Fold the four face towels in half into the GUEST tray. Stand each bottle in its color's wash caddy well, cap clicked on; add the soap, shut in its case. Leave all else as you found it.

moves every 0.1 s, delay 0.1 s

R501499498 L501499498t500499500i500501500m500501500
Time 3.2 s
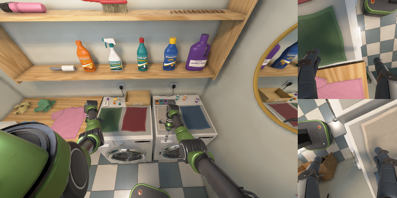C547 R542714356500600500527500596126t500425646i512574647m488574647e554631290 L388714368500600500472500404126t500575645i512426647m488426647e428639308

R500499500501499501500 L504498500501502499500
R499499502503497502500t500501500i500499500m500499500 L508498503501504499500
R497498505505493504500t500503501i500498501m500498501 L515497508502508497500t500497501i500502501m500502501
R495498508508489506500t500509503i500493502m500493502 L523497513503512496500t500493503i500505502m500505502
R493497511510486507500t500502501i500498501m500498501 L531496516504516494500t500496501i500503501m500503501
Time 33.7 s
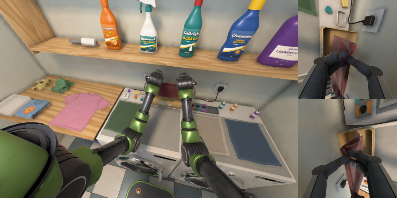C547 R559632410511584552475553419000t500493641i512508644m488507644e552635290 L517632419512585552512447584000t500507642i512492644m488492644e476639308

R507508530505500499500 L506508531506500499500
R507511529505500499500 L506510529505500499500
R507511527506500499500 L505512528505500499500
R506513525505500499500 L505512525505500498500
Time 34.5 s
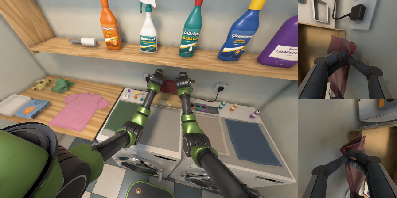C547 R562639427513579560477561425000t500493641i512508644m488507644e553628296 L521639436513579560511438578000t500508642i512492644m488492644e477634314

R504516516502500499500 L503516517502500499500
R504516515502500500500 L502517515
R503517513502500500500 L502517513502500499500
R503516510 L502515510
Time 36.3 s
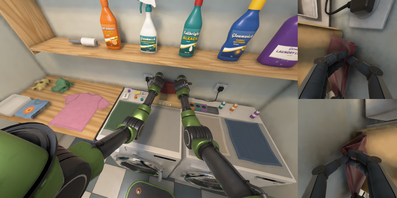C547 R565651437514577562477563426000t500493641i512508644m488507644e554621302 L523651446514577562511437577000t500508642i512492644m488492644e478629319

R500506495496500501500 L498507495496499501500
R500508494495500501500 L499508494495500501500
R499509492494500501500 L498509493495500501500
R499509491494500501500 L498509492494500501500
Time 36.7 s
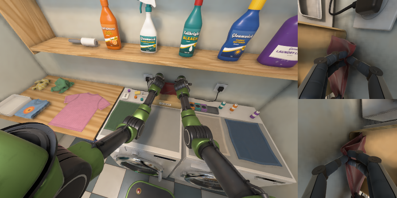C547 R564654436513580559476560424000t500493641i512508644m488507644e554620302 L523653445513580559511440579000t500508642i512492644m488492644e478628319

R499508491493500502500 L497509491492500502500
R499508490491500502500 L497508490491500502500
R499507489490500502500 L497507489490500502500
R498507487490500502500 L497508488490500502500
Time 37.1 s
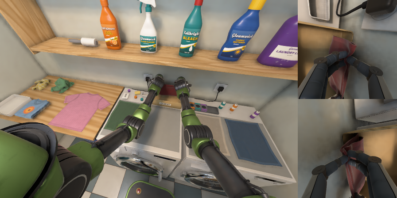C547 R564657433511585552475553419000t500493641i512508644m488507644e554619303 L523657442511585552512447584000t500507642i512492644m488492644e478628319

R498508486490500502500m500481490 L497508487490500502500
R497508485490500502500 L496508486490500503500
R497508485490500502500 L496508486490500503500
R497508485490500502500 L496508485490500503500
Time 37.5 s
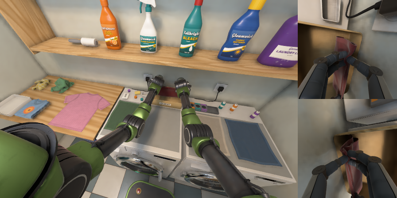C547 R563660429509591541474542413000t500493641i512508644m488507644e554618303 L522660438509591541513458590000t500507642i512492645m488492644e479627320

R498508485490500502500 L497508486490500502500i500521489m500520490
R498508485490500502500 L497508486490500502500
R498509485490500503500 L497508486490500502500
R498509486491500502500 L496509486491500502500
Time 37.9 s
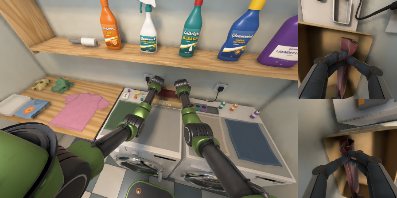C547 R562664424507595530473531409000t500494641i512508644m488507644e554618304 L521664433507595530514469594000t500507642i512492645m488492644e479626321

R498509486491500502500 L496510486491500502500
R497509486491500502500 L496510486491500502500
R497509486490500502500 L496510486490500502500
R498509486490501502500 L497510486490500502500
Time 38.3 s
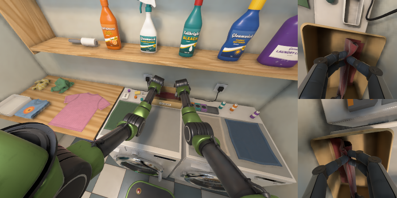C547 R561667419504598520473520406000t500494641i512508644m488507644e554616305 L519667429504598520515480597000t500507641i512492645m488492644e479625321

R498510486490501502500 L497510486490500502500
R498510486491500502500 L497510487491500502500
R498509487492500502500 L497508488492500502500
R498508488493500502500 L497508489493500502500
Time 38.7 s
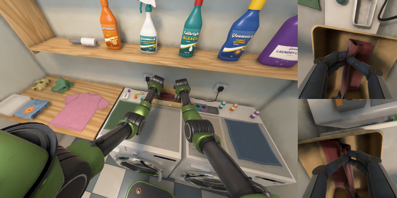C547 R560671415502600508472508404000t500494641i512509644m488507644e554613306 L519671424502600508515492598000t500507641i512492645m488492644e479624323

R499505490495500501500 L498506491495500502500
R499503492496500501500 L498504493496500501500
Ri500479489
R500500497
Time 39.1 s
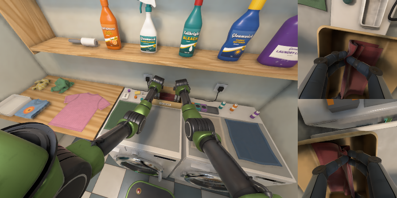C547 R559674412500600501472500404000t500494641i512509644m488507644e555611308 L518674421500600501516499599000t500507641i512492645m488492644e480622324

hold
hold
hold
hold
R500496496 L499497497
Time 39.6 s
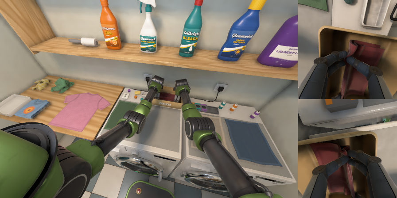C547 R559674412500600500472500404000t500494641i512509644m488507644e555611308 L518674421500600500516500599000t500507641i512492645m488492644e480622324

R500494495 L499495496
R499492493 L498493495
R499491494 L498492495
R499493494 L498493495
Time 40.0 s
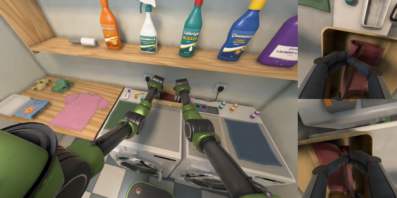C547 R559672410500600500472500404000t500494641i512509644m488507644e555614306 L517672419500600500516500599000t500507641i512492645m488492644e479624323

R500495495i500480490 L499494496i500521489m500520490
R500496497t500513493i500487494m500488495 Lt500485492i500513493m500513494
R501496498t500497501i500501499m500502500 L500496499t500502500i500499499m500498499
R501496499t500485504i500511502m500512502 L500496499t500514504i500489502m500488502
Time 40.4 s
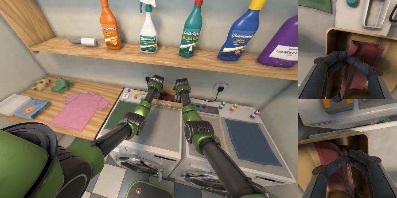C547 R559671410500600500472500404000t500494641i512509645m488507644e555615306 L517671419500600500516500599000t500507641i512491645m488492644e479624322

R501495499t500483505i500513502m500514503 L500495500t500516504i500487502m500487502
R500495500t500483504i500513502m500514502 L500495500t500517504i500487502m500487502
R499494500t500493502i500506501m500507501 L500494500t500507502i500494501m500494501
R499494500t500497500i500504500m500504500 L500494500t500503500i500496500m500496500
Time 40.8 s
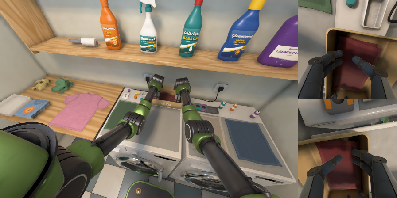C547 R559670410500600500472500404029t500476646i512522647m488522647e555614306 L517670419500600500516500599029t500524646i512478647m488478646e479624323

R500493500t500498500i500503500m500503500 L500493500t500502500i500496500m500497500
R500491499 L501492500i500497500
R500490498t500496500i500504500m500504500 L500490499t500504500i500496500m500496500
R500487498 L500487498i500497500
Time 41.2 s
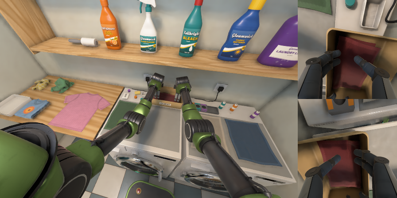C547 R559668411500600500472500404033t500475646i512524647m488524647e555613306 L517668420500600500516500599033t500525646i512475647m488476647e480623323

R500484498t500496500i500504500m500504500 L500484498t500504500i500496500m500496500
R500480498501500500500t500496500i500504500m500504500 L500480498501500500500t500504500i500496500m500496500
R500478497502500499500i500504500m500504500 L500478497502500500500i500496500m500496500
R499477495503500499500t500495500i500505500m500505500 L499477495503500500500t500505500i500495500m500495500
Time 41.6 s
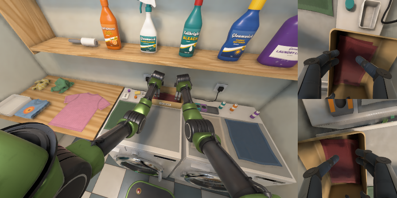C547 R559662410500600501472501404041t500470646i512529647m488529647e555613306 L517662420500600501516499599042t500530646i512471647m488471647e480622324

R499477493503500499500 L499477494503500499500
R498477492503500500500 L498478492
R498480491502500500500 L498480491502500499500
R498484490503500499500 L498484490503500500500
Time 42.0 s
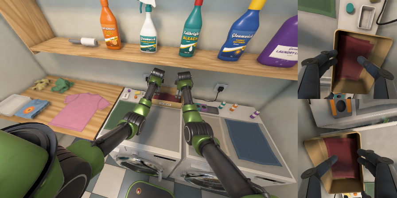C547 R558655409500600504472504404049t500466646i512532647m488533647e554617304 L517655418501600504515496599049t500534646i512467647m488467647e480624322

R499488490 L498488491503500500500
R499493492 L498493493
R500496496501500500500
L500498498
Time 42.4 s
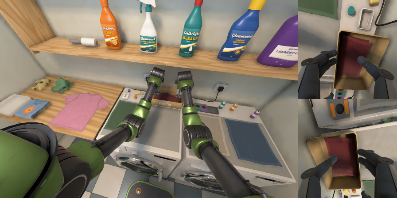C547 R558651406501600507472507404050t500466646i512533647m488533647e554620302 L516651416501600507515493599050t500534646i512467647m488467647e479627320

R500500499
hold
R500499498
R500499495 L499499496
R500499492 L499499493
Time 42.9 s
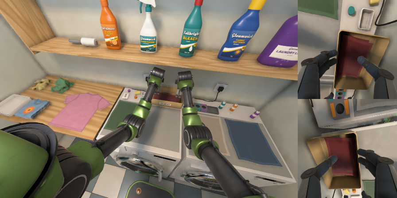C547 R558651406501600507472507404050t500466646i512533647m488533647e554621302 L517651415501600507515493599050t500534646i512467647m488467647e479627320

R499500488499500500500 L500500488
R499500484 L500500484
R499501478499501500500 L500501479499501500500
R500503474499501500500 L499502476
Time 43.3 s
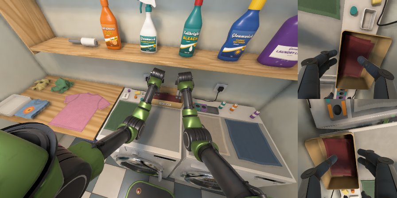C547 R558651402501600506472507404050t500466646i512533647m488533647e554625299 L516651412501600507515493599050t500534646i512467647m488467647e479630317

R499504471498501501500 L499504473498501500500
R499505471 L500505472
R499506471498501501500 L500506472498501501500
R500507471 L500507472
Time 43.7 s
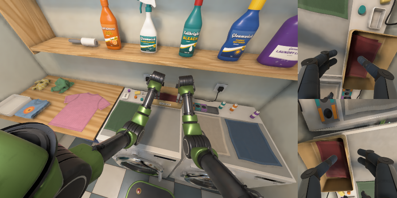C547 R557653394501600505471505405050t500466646i512533647m488533647e554630294 L516653404501600505516495598050t500534646i512467647m488467647e478634313

R500507471498501500500 L499507472498501501500
R499508471 L499508472
R499509471498501500500 L499509472498501500500
R499511471 L500511472
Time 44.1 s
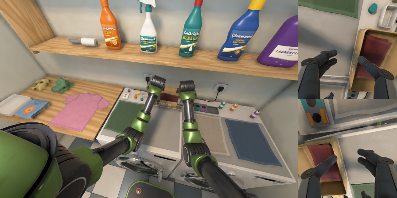C547 R557655385500600504470503405050t500466646i512533647m488533647e554637287 L516655395500600504517496598050t500534646i512467647m488467647e477639307

R499513471498501500500 L500513472498501500500
R499516471 L500516472
R499519471498501500500 L499518473498501501500
R499521471 L499521473
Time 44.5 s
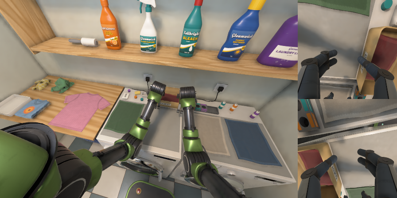C546 R557660375500600502469502405050t500466646i512533647m488533647e554643280 L516660386500600502518498598050t500534646i512467647m488467647e475644300

R499523471499501501500 L499523473
R499524472499501501500 L499525473499501500500
R499523474 L500523475499501500500
R499520478499501500500 L500520479
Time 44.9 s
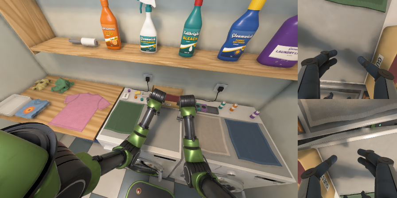C546 R557668365500600501468500405050t500466646i512533647m488533647e554649270 L516668377500600501519500598050t500534646i512467647m488467647e472649292

R499516483499501500500 L500515484499501500500
R500512488 L499511488
R500507493499500500500 L499507493
R500503496
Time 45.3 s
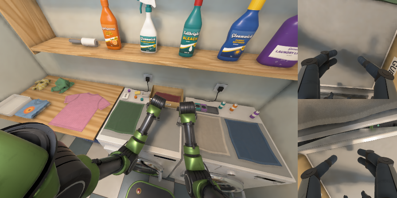C547 R557676359499600500467500406050t500466646i512533647m488533647e555655264 L516676371500600499520501598050t500534646i512467647m488467647e470655287

hold
L500499499
hold
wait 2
B500503500
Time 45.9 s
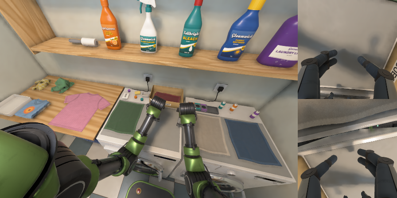C546 R557675358499600499467499406050t500466646i512533647m488533647e554652263 L516675370500600499521501598050t500534646i512467647m488467647e469653286

B499510501
B499522502
B498534503
B497545504
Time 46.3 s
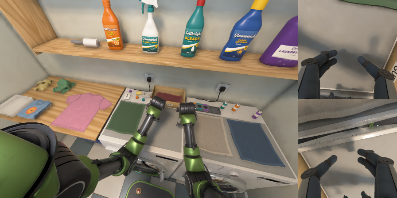C547 R555674360499600499467499406050t500466646i512533647m488533647e552652264 L514674371499600499521501598050t500534646i512467647m488467647e467652288

B496553506
B497559506
B496563506
B496566506
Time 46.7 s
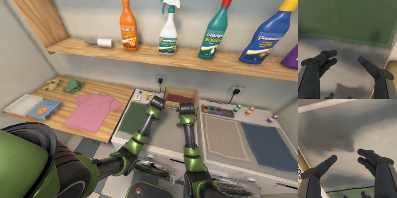C546 R550673364499600499466499406050t500466646i512533647m488533647e549651268 L509673376500600499522501598050t500534646i512467647m488467647e465651293

B496567507
B496565506
B496560506
B497554506
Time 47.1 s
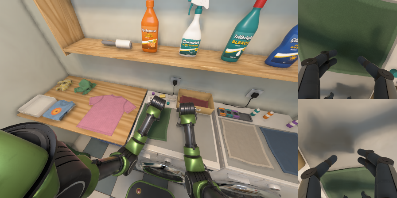C546 R556674361500600499467499406050t500466646i512533647m488533647e557652265 L514674373500600499520501598050t500534646i512467647m488467647e472652288

B497546505
B498537503
B498526502
B499515502
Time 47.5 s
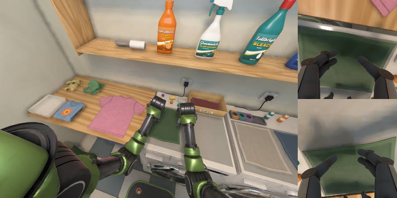C547 R557675357500600499467499405050t500466646i512533647m488533647e555653262 L516675369500600499520501598050t500534646i512467647m488467647e470653285

hold
hold
hold
hold
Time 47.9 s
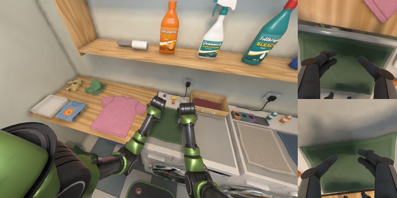C547 R558675364499600499467499405050t500466646i512533647m488533647e555653268 L517675375500600499520501598050t500534646i512467647m488467647e470653291

hold
hold
hold
hold
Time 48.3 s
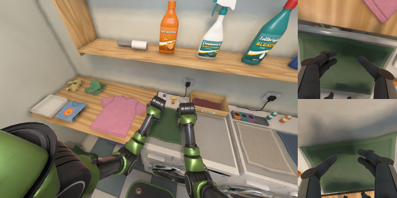C547 R557675364500600499468499405050t500466646i512533647m488533647e555653268 L516675375500600499520501598050t500534646i512467647m488467647e470653291

hold
R500502499 L500502499
R500504499 L500504499
R499508500 L499508500
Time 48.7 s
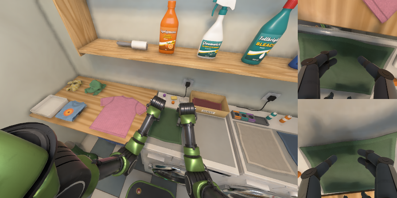C547 R557676364499600499468499405050t500466646i512533647m488533647e555653268 L516676375500600499520501598050t500534646i512467647m488467647e469653291

R500511500 L499511500
R500512500 L500512500
R500512500 L500512500
R500510500 L500510499
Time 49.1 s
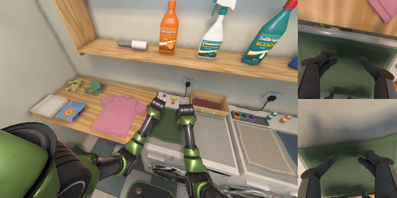C547 R557680364500600499468499405050t500466646i512533647m488533647e555653267 L516679375500600499520501598050t500534646i512467647m488467647e469654290

R500510500 L500510499
R500508499 L500508499
R500507499 L500508499
R500506499 L500506500
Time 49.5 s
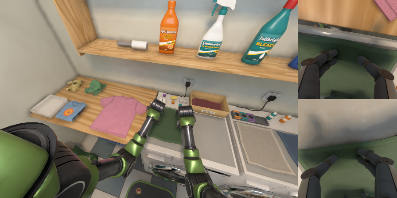C547 R557683364499600499467499405050t500466646i512533647m488533647e555654266 L516683375500600499520501598050t500534646i512467647m488467647e468654289

R500506499 L500505500
L499504499
R499503499 L499503499
hold
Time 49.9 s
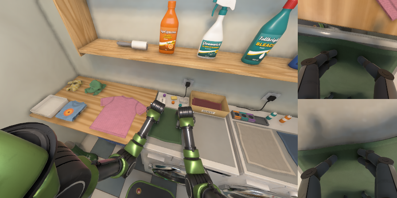C547 R557685365500600499467499405050t500466646i512533646m488533647e555654266 L516685376500600499520501598050t500534646i512467647m488467646e468654289

hold
hold
Rt500508498i500494499m500494499 Lt500491498i500507499m500506499
Rt500516496i500488498m500488498 Lt500483496i500513498m500513498
Rt500521494i500484497m500484497 Lt500477493i500518496m500518496
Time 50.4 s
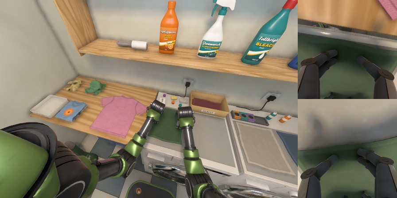C546 R557685365500600499467499405046t500468645i512531646m488532646e555654266 L516685376500600499520501598047t500532645i512468646m488468646e468654290

Rt500522493i500482496m500482496 Lt500477492i500521494m500519495
Rt500515495i500485496m500484496 Lt500486496i500517496m500514497
Rt500504500i500492499m500492499 Lt500497501i500507500m500506500
Rt500498503i500497501 Lt500503504i500501502m500501502
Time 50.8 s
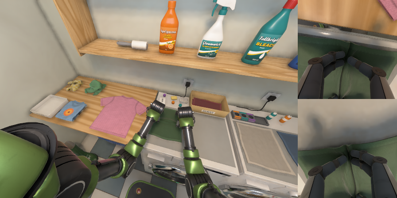C547 R557685365499600499467499405006t500491638i512514643m488514643e555654266 L516685376500600499520501598004t500508638i512487642m488487642e468654289

Rt500493504i500503502m500503502 Lt500507504i500496502m500497502
Rt500488505i500508503m500508503 Lt500512505i500491503m500492503
Rt500486504i500511503m500511503 Lt500515504i500488503m500488503
Rt500487504i500512503m500511503 Lt500514503i500488503m500488503
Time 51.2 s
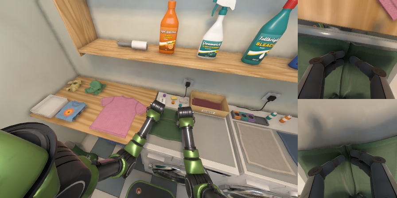C547 R557685365499600499467499405016t500483643i512516644m488516644e555654266 L516685376500600499520501598015t500516643i512484644m488484645e468654289

Rt500489502i500511502m500511502 Lt500512502i500489502m500489502
Rt500491502i500510502m500509502 Lt500510502i500491502m500491502
Rt500492501m500508501 Lt500509502i500492502
Rt500496501i500504501m500504501 Lt500504501i500496501m500497501
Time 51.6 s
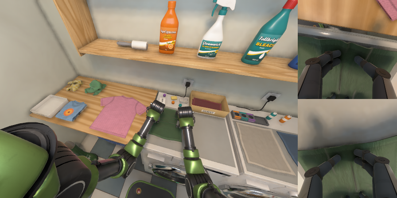C546 R557685365500600499467499405033t500474645i512525646m488525646e555654266 L516685376500600499520501598034t500527645i512476646m488476646e468654289

Rt500507498i500495499m500495499 Lt500492498i500505499m500505499
Rt500517495i500487497m500487497 Lt500483495i500512497m500513497
Rt500526489i500480493m500479493 Lt500476491i500518494m500518494
Rt500522491i500481494m500481494 Lt500482493i500516495m500516495
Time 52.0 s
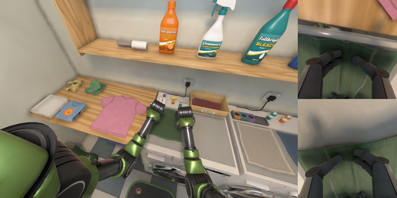C546 R557685365499600499467499405012t500487641i512516644m488516644e555654266 L516685376500600499520501598013t500514641i512484644m488484644e468654289

Rt500515494i500485495m500485495 Lt500488496i500512497m500512497
Rt500503501i500495500m500495500 Lt500499501i500504500m500504500
Rt500499503i500498501m500498501 Lt500501503i500501502m500503501
Rt500496504i500500502m500501502 Lt500503503i500500502m500501501
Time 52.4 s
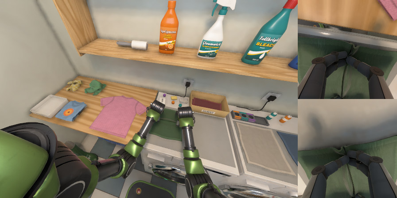C547 R557685364499600499468499405000t500495639i512508643m488508642e555654266 L516685375500600499520501598000t500507640i512491643m488490643e468654289

Rt500498503i500499501m500500501 Lt500500501i500502500m500503500
Rt500497502i500500501m500501501 Lt500500501i500501500m500502500
Rt500506498i500494498m500494498 Lt500492497i500508497m500509497
Rt500516491i500485493m500485494 Lt500482490i500516493m500517492
Rt500520487i500481490m500481491 Lt500479487i500519491m500521490
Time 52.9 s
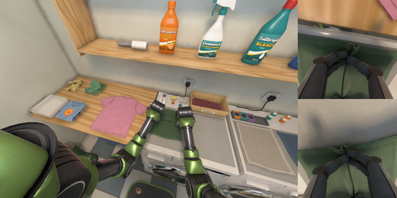C546 R557685365499600499468499405000t500495641i512508644m488508643e555654266 L516685376500600499520501598000t500507641i512492644m488491644e468654289

Rt500520487 Lt500479487i500519491
Rt500518489i500482491m500483491 Lm500520490
Rt500518489 Lt500479487
Rm500483491
hold
Rt500519488m500483491
Ri500482491
hold
Rm500482491
R501500499 L500500499
R501498499i500482490 L500498499
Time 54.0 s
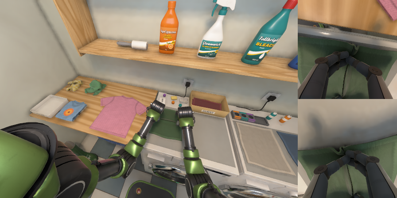C546 R557685365499600499468499405000t500498640i512504644m488505643e555654266 L516685376500600499520501598000t500505641i512495644m488493644e468654289

R501496499 L500495499
R500493500t500520487i500482490m500482490 L500492500
R500490499 L499490500t500480488i500517491m500518490
R500489499 L499489499
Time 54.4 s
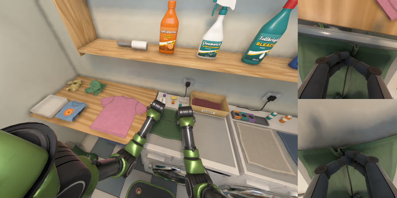C547 R557683364499600499468499405000t500500639i512503643m488502643e555654266 L516683376500600499520501598000t500503640i512496643m488496643e468654289

R500488499 L499488499
R500488499 L500488499t500479487i500518491m500518491
R500489499 L500490499m500518490
R500492499 L500492499i500518490
